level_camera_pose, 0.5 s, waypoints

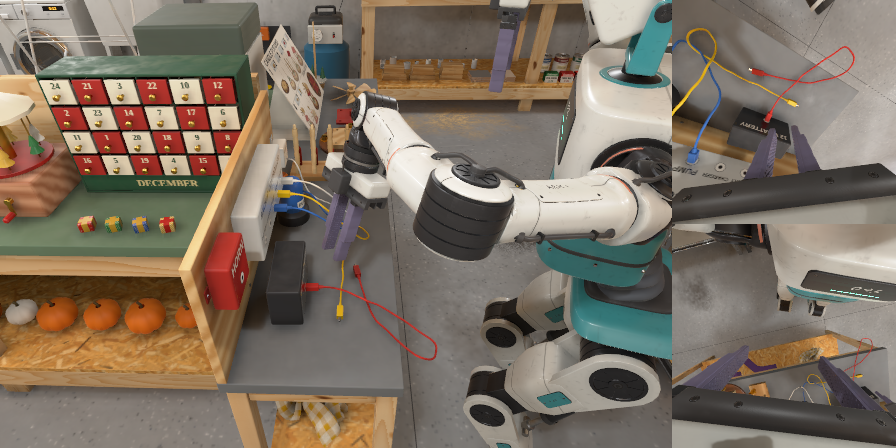R 333 328 903, 0 100 0, -40 0 -92, 128. L -15 543 612, -27 95 -18, 55 0 -83, 28. Base. Camera 696, -1 62 78, 100 2 0
R583582476500600500460500408128 L496636403473595482555500417028 B500500500

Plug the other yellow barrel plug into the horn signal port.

L497641399487594469591500459028
